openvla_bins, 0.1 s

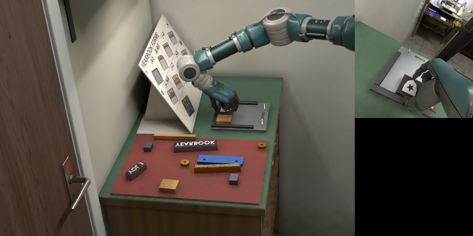R 165 -35 2036, 13 68 72, 98 3 -21, 31, tips 16 16 125, 15 79 126, 6 45 63, -10 43 56, -22 42 51. Base. Camera 1096, -9 -85 -52

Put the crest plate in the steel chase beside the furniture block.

125 124 120 126 131 130 100 128 125 128 128 132 128 128 128 130 128 128 128 128 127 129 128 128 128
